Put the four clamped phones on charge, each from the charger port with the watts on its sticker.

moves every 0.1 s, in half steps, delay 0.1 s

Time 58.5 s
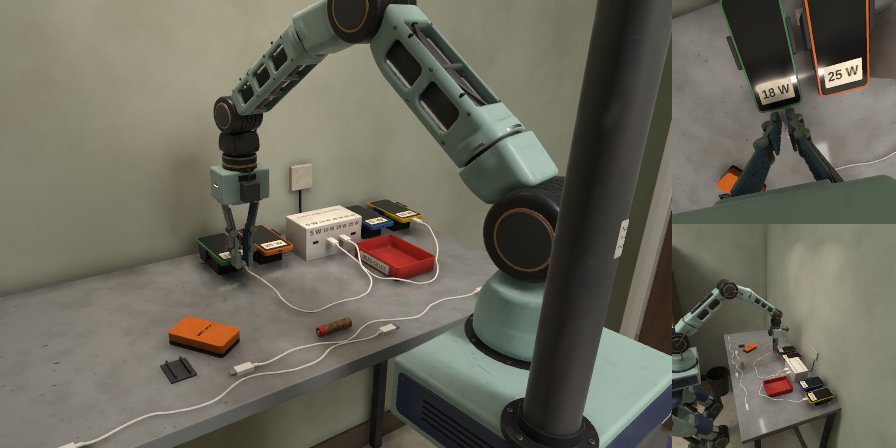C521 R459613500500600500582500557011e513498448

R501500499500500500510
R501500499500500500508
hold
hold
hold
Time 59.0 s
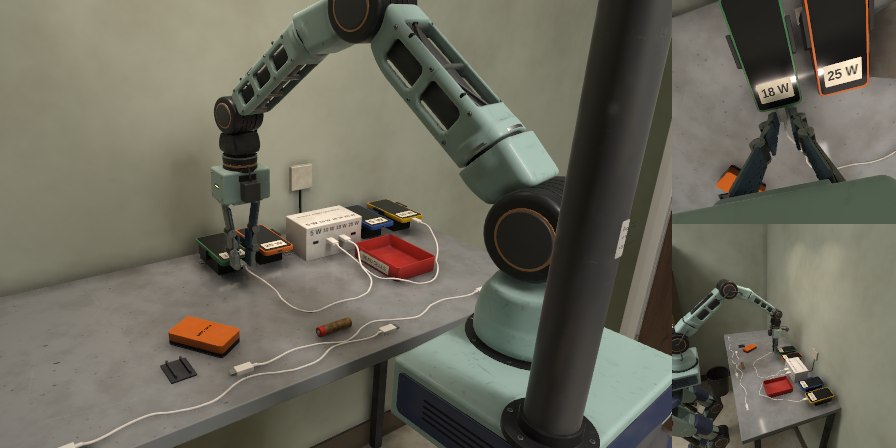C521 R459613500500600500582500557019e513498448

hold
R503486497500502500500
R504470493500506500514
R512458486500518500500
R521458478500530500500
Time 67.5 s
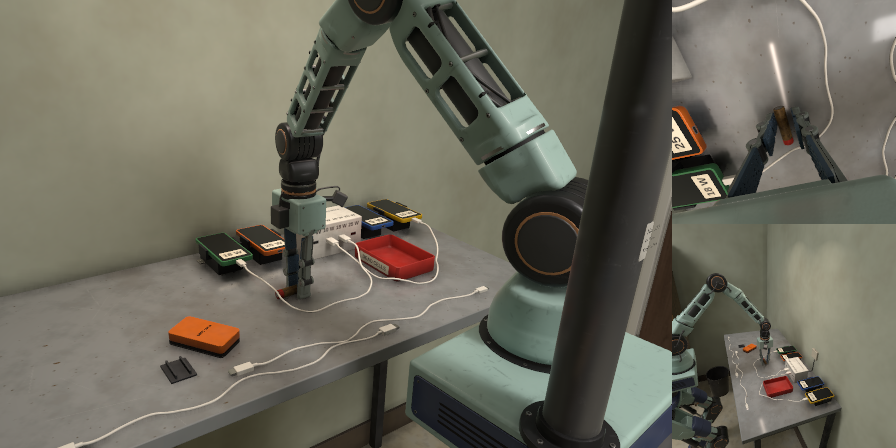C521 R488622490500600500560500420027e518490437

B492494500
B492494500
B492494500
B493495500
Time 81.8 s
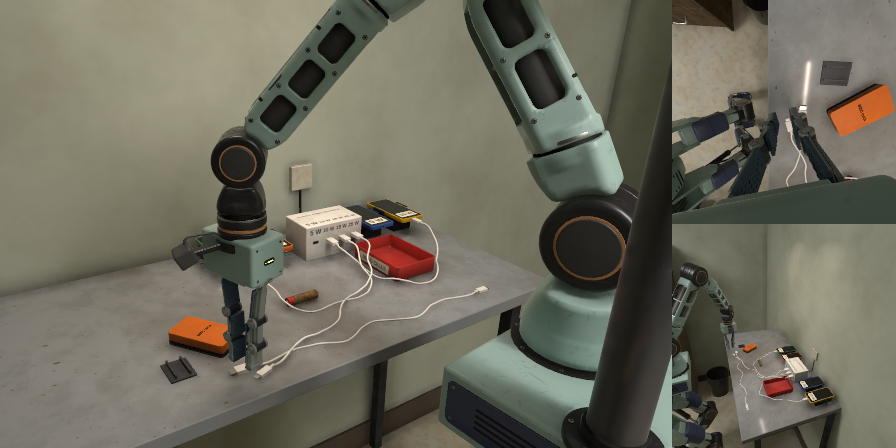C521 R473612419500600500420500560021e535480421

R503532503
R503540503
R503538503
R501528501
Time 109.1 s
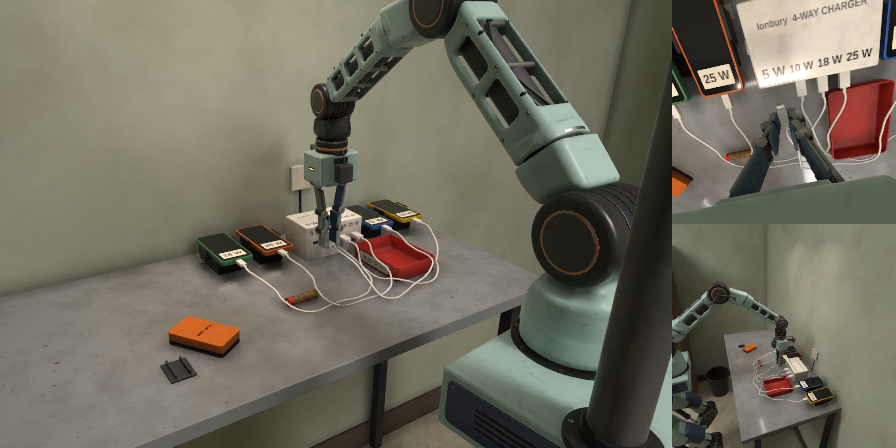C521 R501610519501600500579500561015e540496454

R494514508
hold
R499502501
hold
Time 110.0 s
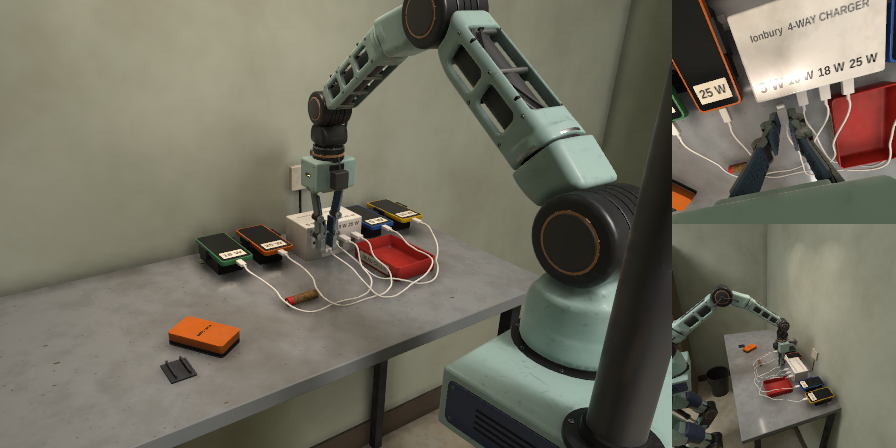C521 R499613522500600500582500557015e538499456

R490502515
R490500515
R493500510
R494500508
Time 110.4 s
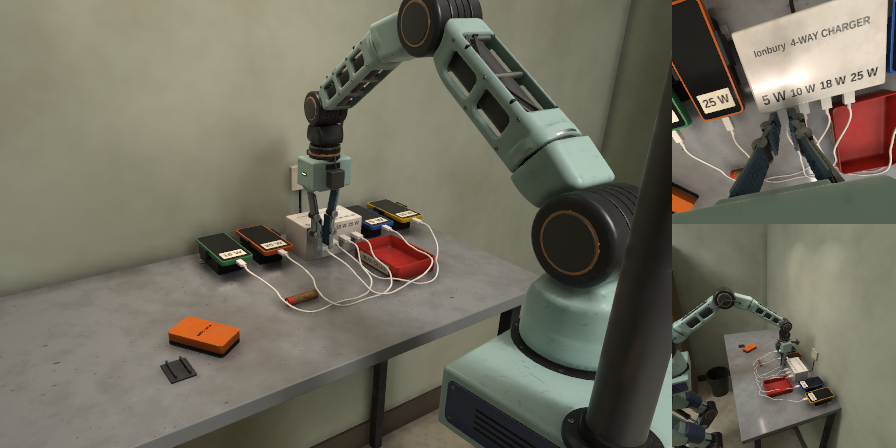C521 R498613525500600500582500557015e537502458

R492500512
R491500514
R488500517
R487502521
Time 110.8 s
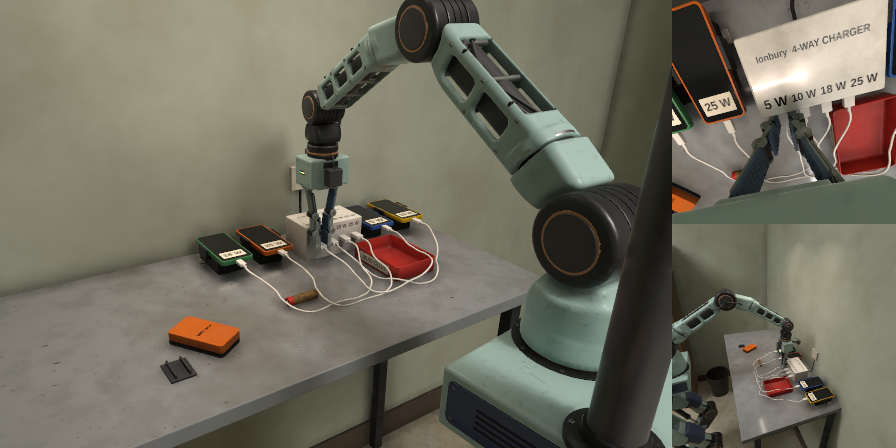C521 R496613527501600499582500557015e536505460

R487502521
hold
R490502515
R496502507
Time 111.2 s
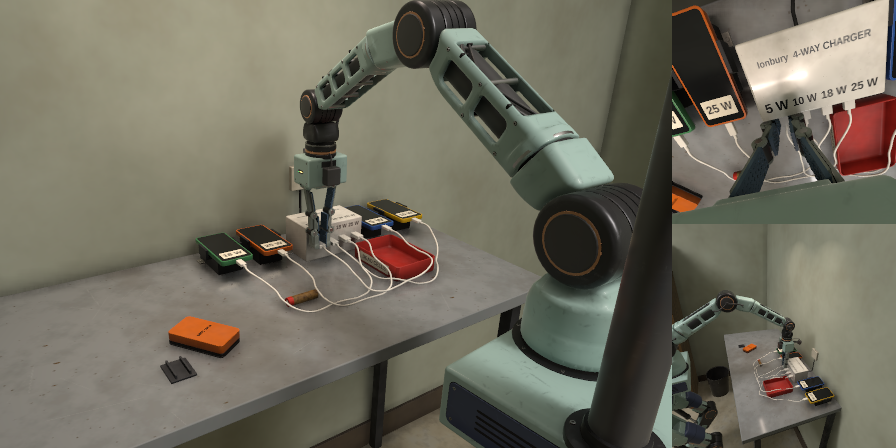C521 R496613527501600498582500557015e535506461

R501502499
R503502497
hold
R501500499
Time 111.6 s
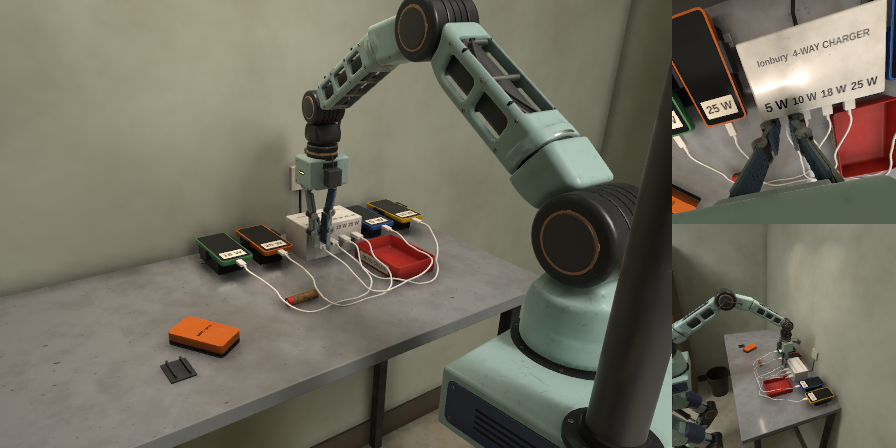C521 R496613527500600500582500557015e536504459

hold
R501500499499500499510
R501500499499500499506
hold
R500500500
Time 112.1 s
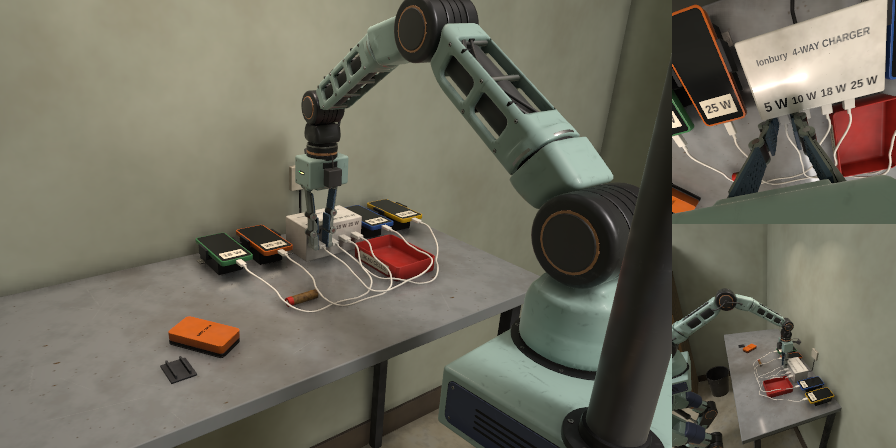C521 R496613527500600500582500557021e536504459

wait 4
R499500501
hold
hold
hold
R501486499500502500500
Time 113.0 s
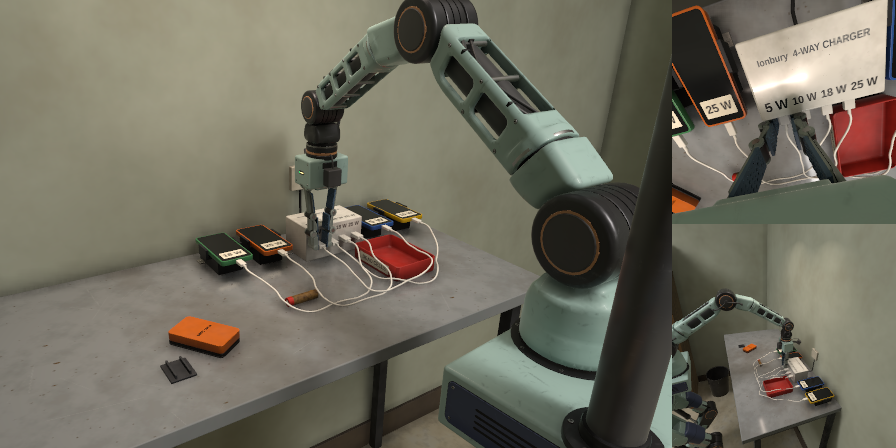C521 R496613527500600500582500557021e536504460

R503472494500506500507
R505464487501518501500
R504464480500530500500
R500468473500536500500
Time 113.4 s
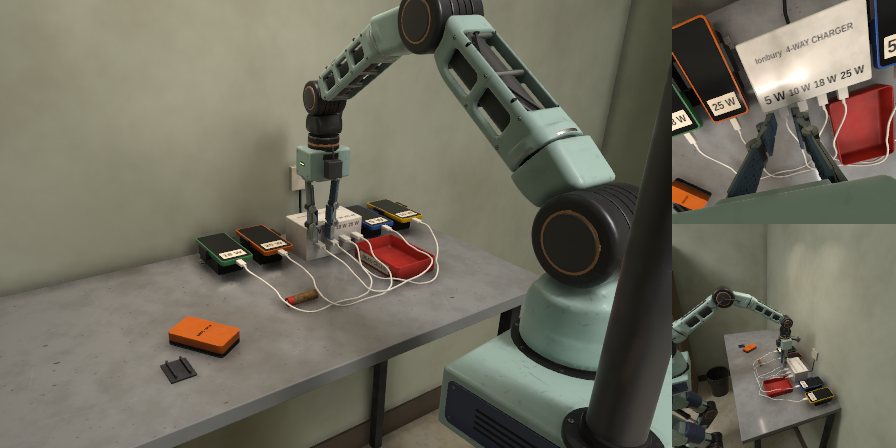C521 R497608525500600500587500549028e537501457

R497476467500538500500
R496484463500538500500
R494490462499538499500
R492496459499536499500
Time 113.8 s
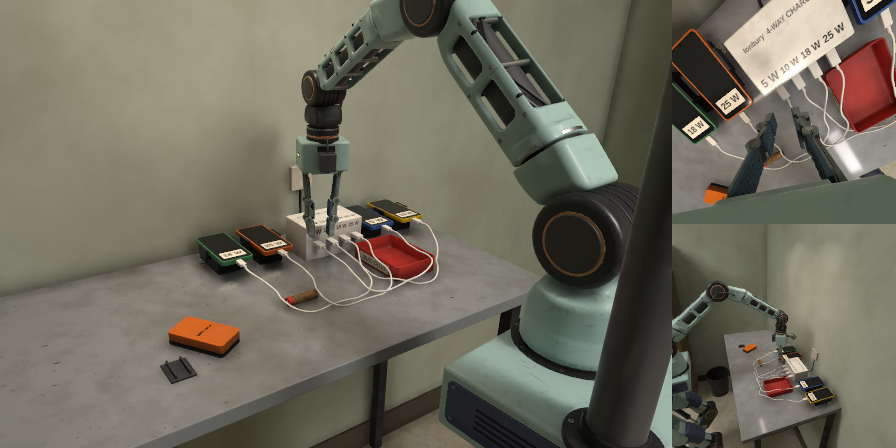C521 R496603518500600501597500523028e536495450

R492500459500536500500
R492502456499538501500
R492502459499538501500
R492504459500536500500
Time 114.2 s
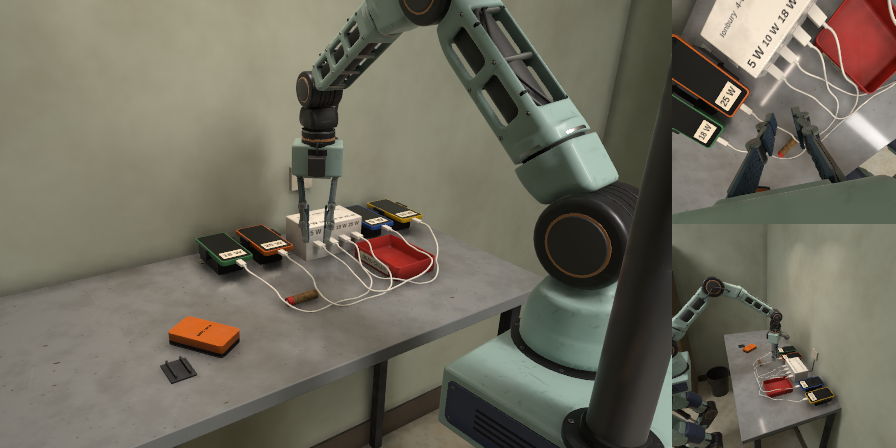C521 R495603509500600500600500495028e535491444

R492504459500536500500
R490504457499538499500
R492502459499538499500
R490504457500538500500
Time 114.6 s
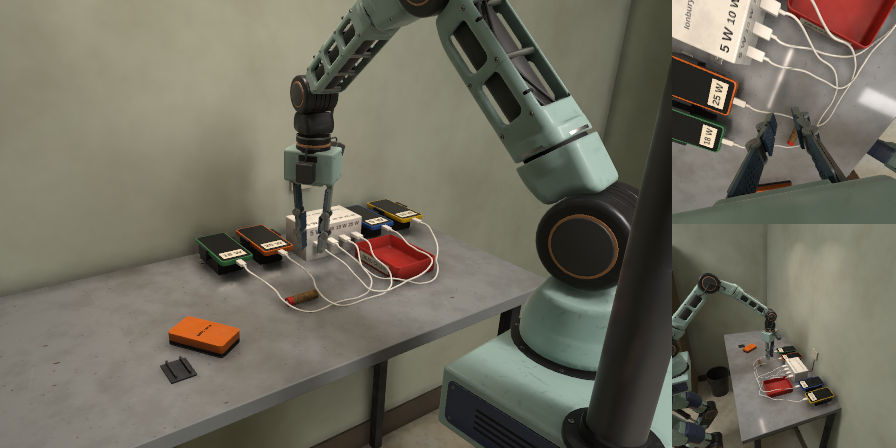C521 R493604500500600500594500467028e533488438

R492506459500536500500
R492508459500536500500
R492510459500538500500
R493514460499538501500
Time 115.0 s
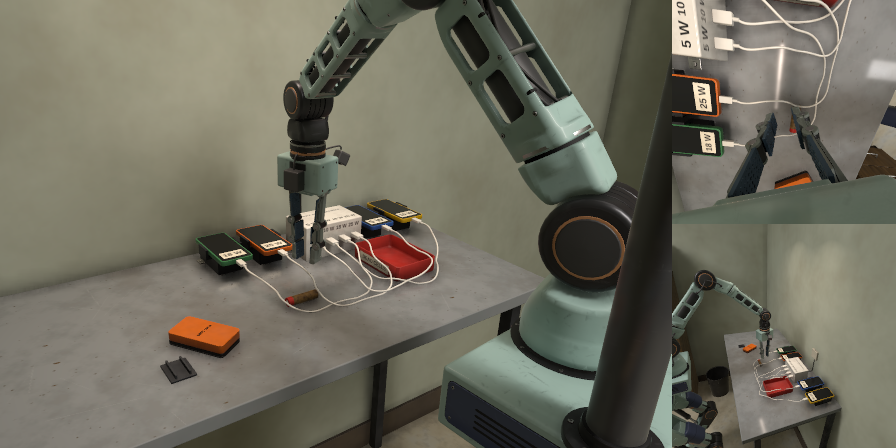C521 R491605491500600500581500442028e531486431

R493520466500536500500
R494522473500532500500
R496522479500526500500
R499518487500518500500
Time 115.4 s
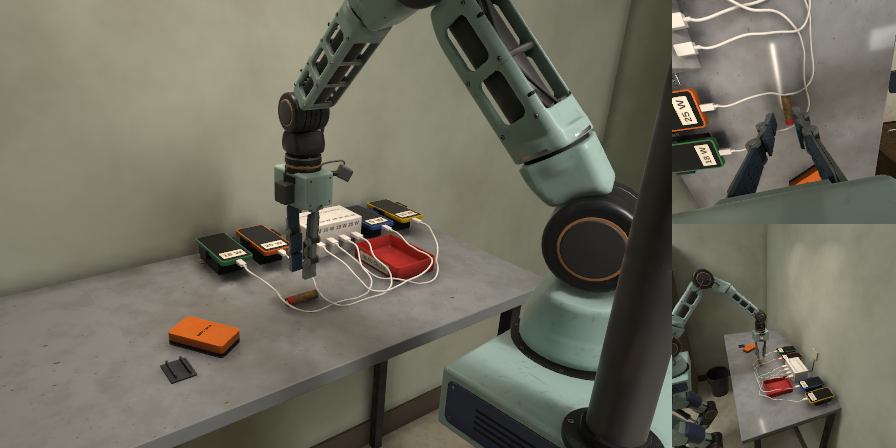C521 R489609484500600500564500423028e529485427

R499512493500512500500
R499506499
hold
hold
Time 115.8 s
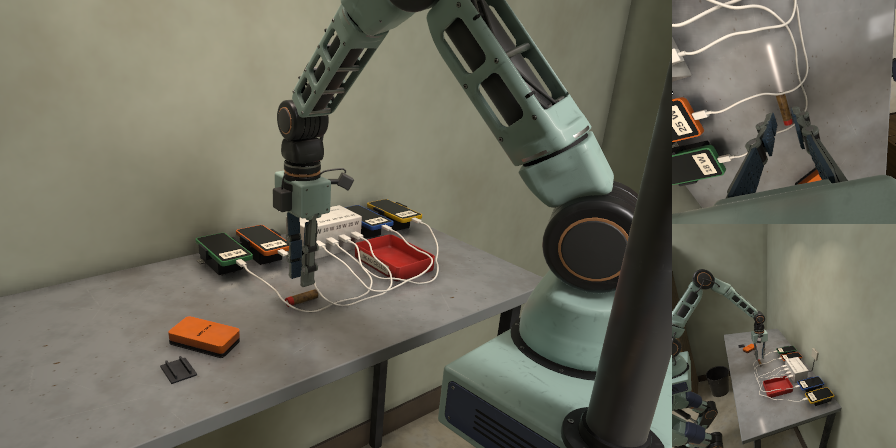C521 R489611482500600500558500418028e527486426

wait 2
R500516500500500500495
R500534500
R501546499497502500500
R501542499
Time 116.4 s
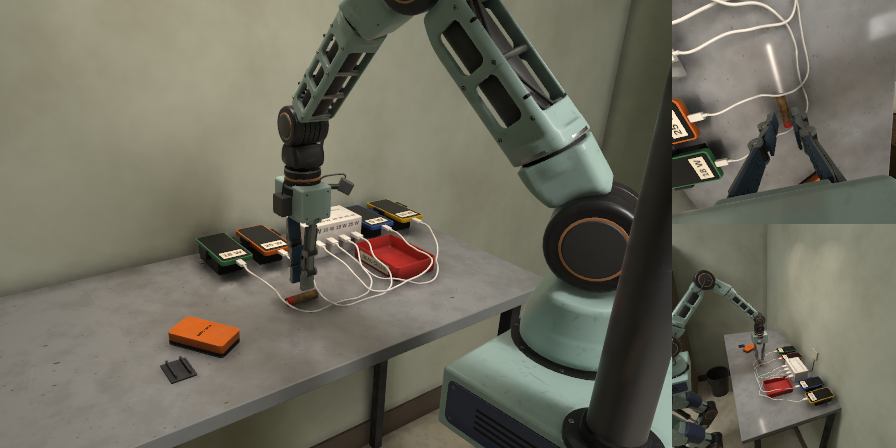C521 R489615482500600500558500418023e526488427

R500530500
R500520500
R497508503
R496502504
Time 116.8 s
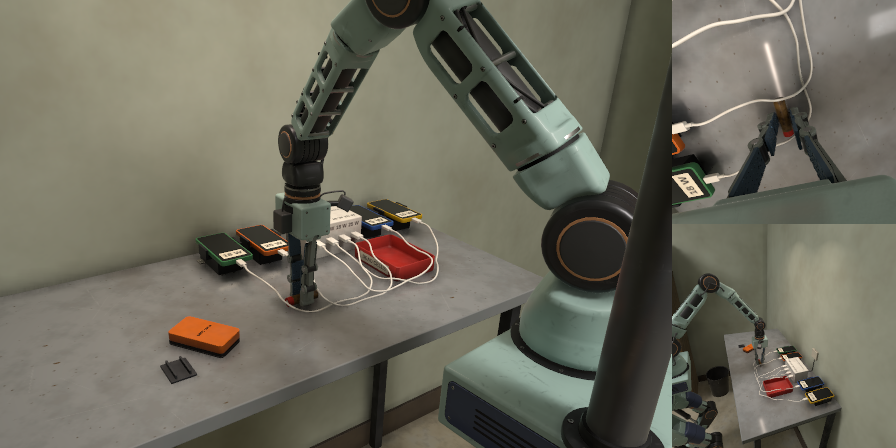C521 R489622482500600499557499418023e523491430

R494500508
R492500512
R491500514
R490500515
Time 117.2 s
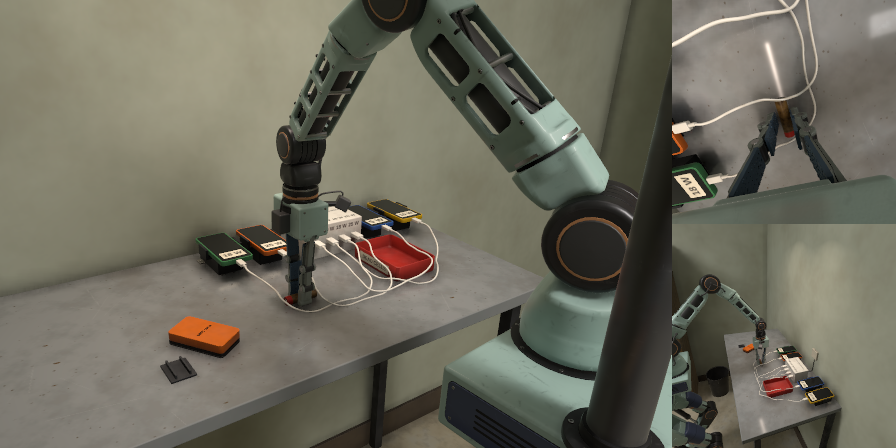C521 R488622484500600499557499418023e523492431

R490500515
R491500514
R491500511
R493500510
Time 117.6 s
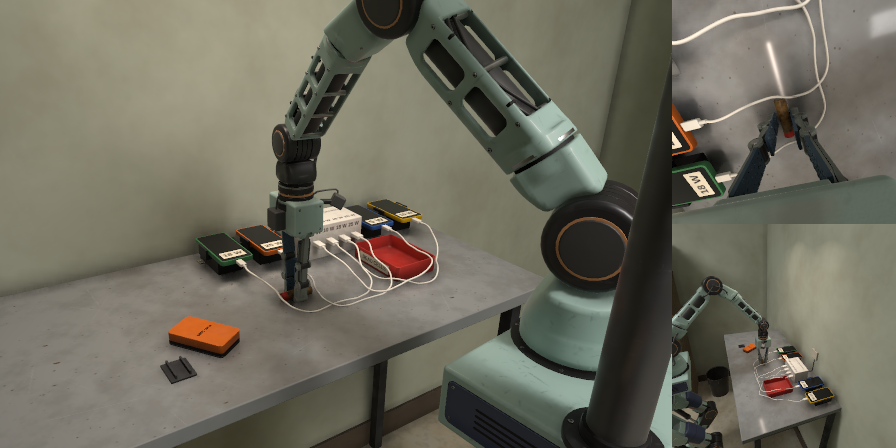C521 R486622487500600499557499418023e521494433

R494500508
R497500506
hold
R499500501
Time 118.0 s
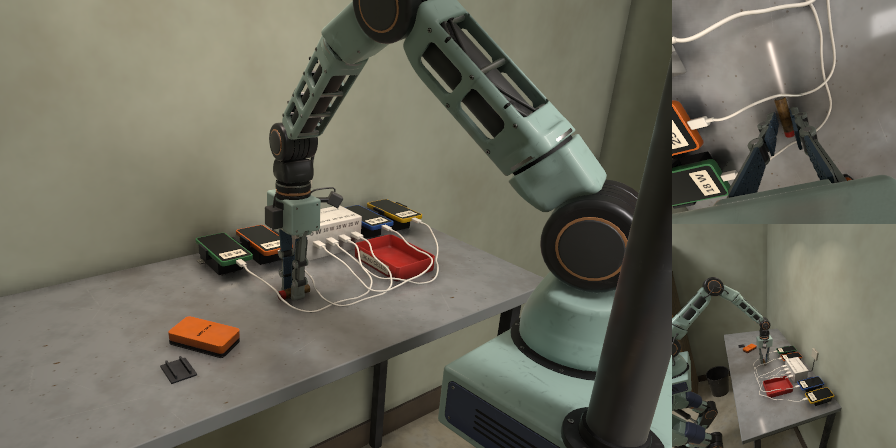C521 R485622489500600499557499418023e521495434

R499500501
hold
hold
R499500501
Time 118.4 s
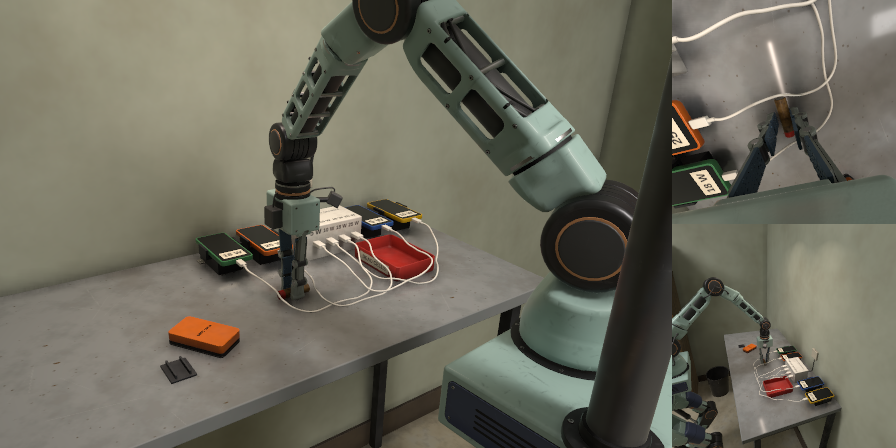C521 R484622489500600499557499418023e521495434

R497500503
R498500504
R498500504
R497500503
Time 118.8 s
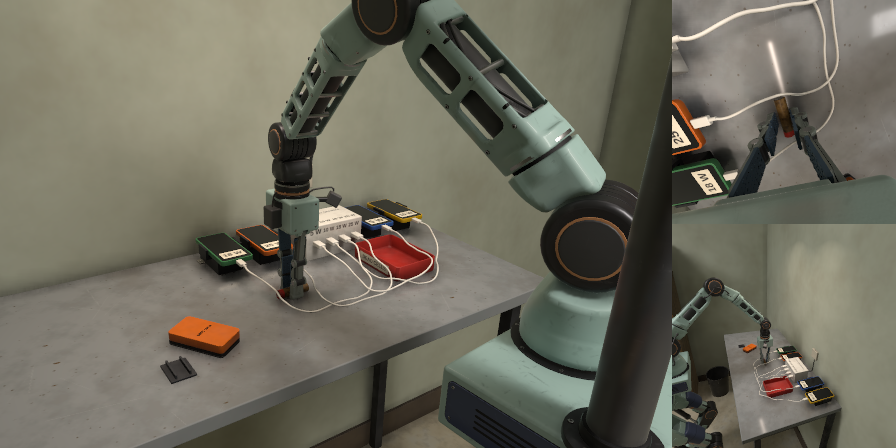C521 R484622490500600499557499418023e520496434

hold
R499500501
hold
hold
hold
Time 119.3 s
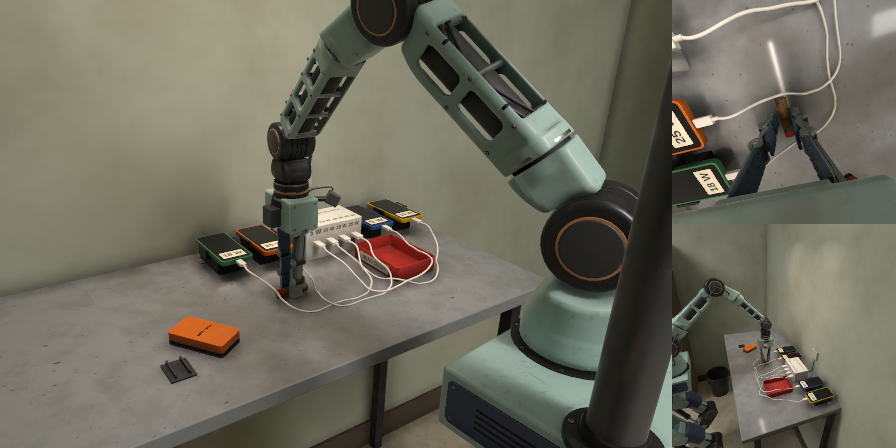C521 R484622490500600499557499418023e520496434

R500498500
R499498501
R497496503
R498496504
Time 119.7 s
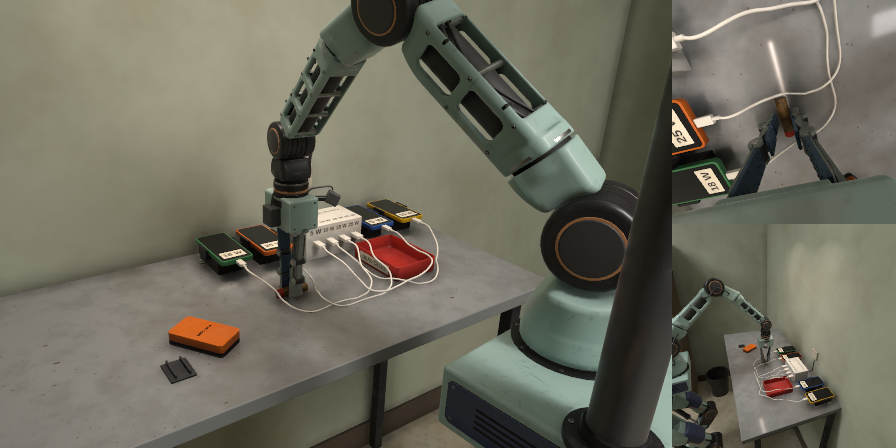C521 R483622490500600499557499418023e520496434

R498498504
hold
R499500501
hold
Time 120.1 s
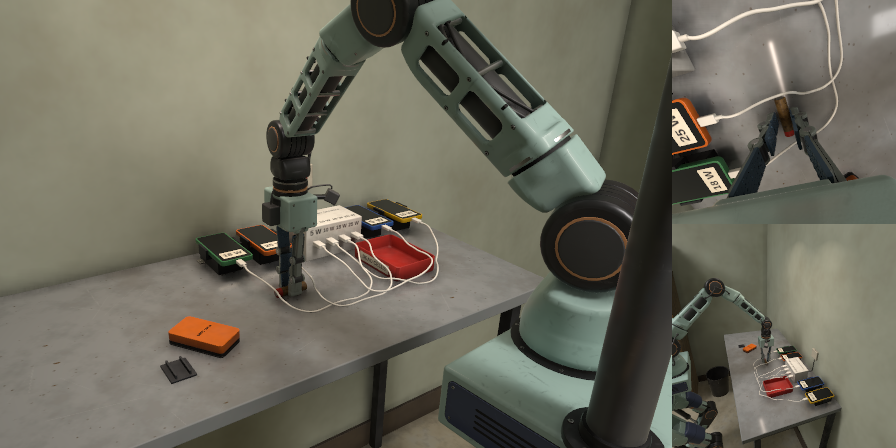C521 R483621491500600499557499418023e520496434

hold
hold
R500500500500500500510
hold
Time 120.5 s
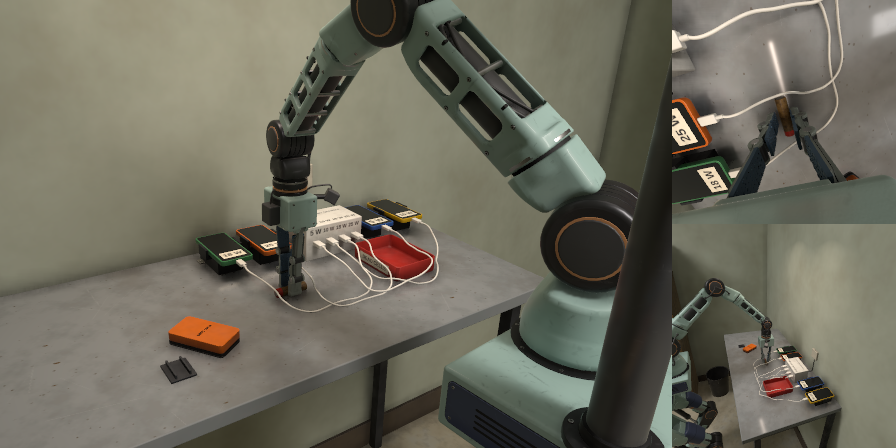C521 R483621491500600499557499418023e520496434

hold
hold
R500490500
R500472500
